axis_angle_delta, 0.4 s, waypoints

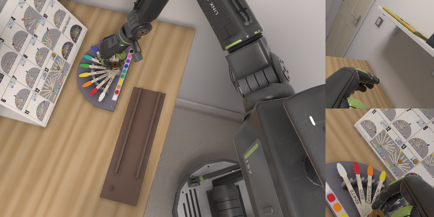R 385 -522 65, -1 1 -100, 100 -5 -1, 19, tips 15 30 124, 24 64 125, 6 64 125, -10 42 56, -22 42 51. L 492 129 412, 70 -62 -35, -65 -76 3, 96, tips 15 12 123, 21 -106 124, 4 -106 125, -13 -107 122, -28 -104 102. Base. Camera 309 59 1035, -6 -37 -93, -98 18 -1

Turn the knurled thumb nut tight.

right position: 0.1 0.1 -0.1; rotation: -0.01 0.00 -1.00 22.0; gripper: 0.4; thumb: 0.1 1.1 -0.3; index: -0.1 -0.5 -0.2; middle: 0.0 -0.7 -0.2; little: 0.0 0.0 0.0
left position: -0.1 0.0 0.0; rotation: -0.33 -0.04 -0.94 0.1
base: 0.0 0.0 0.0
